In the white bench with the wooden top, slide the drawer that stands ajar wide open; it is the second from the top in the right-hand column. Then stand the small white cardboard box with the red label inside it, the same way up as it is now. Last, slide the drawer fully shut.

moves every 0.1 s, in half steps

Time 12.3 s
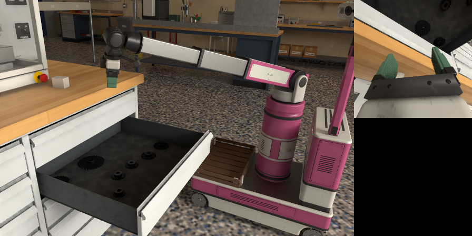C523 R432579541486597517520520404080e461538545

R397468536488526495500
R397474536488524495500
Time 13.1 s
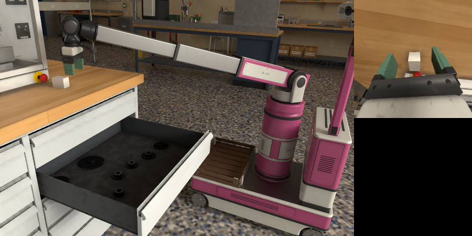C523 R390573554497600505486505401080e414530562

R405502533491522498500
R426500525493518496500
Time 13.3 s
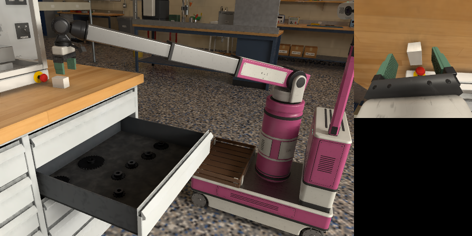C523 R380574557499600502478502403080e403531565

R449498521494512497500
R475498510497506500500
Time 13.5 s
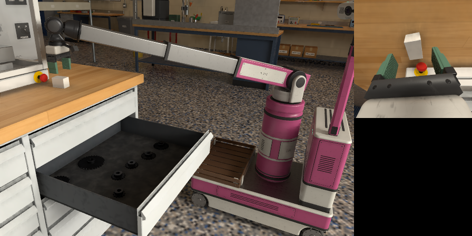C523 R374574560501600500473500404080e397531568

hold
hold
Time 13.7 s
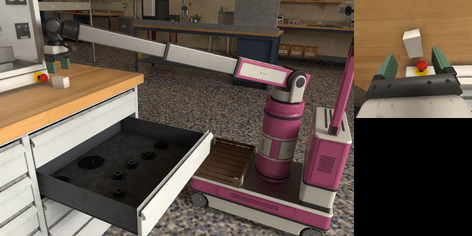C523 R373574560500600500472500404080e396531569

hold
R500496503
R501500501
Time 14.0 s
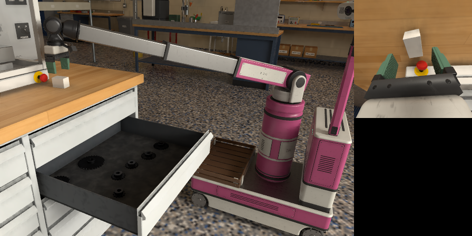C523 R373574560500600500472500404080e396531569

R507516498500498500500
R511534494500496500500
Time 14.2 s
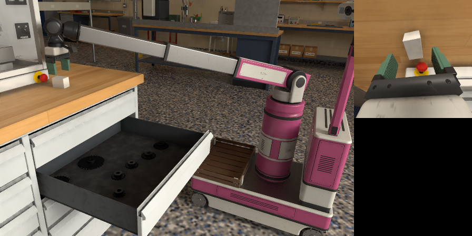C523 R373577559500600500473500404080e396532568

R510554495500496500500
R506566500
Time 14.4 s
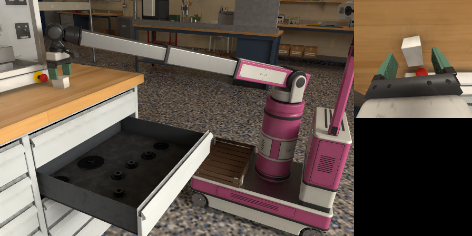C523 R374583559500600500474500403080e398537568

R503560503
R501540501
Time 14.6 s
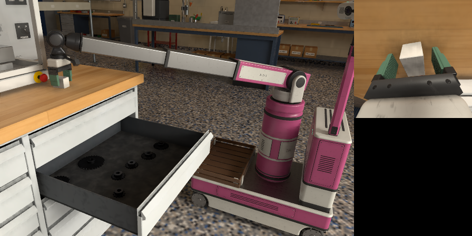C523 R374589559500600500474500403080e398544568

R501520501
hold
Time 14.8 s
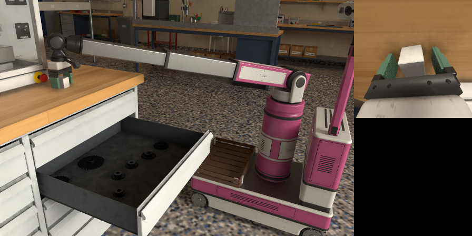C523 R374591559500600500474500403080e398546568

hold
hold
hold
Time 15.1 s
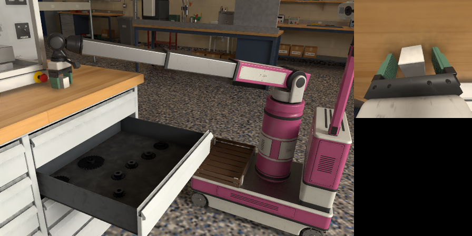C523 R374591559500600500474500403080e398546568

R500496503500500500460
R500496503500500500460
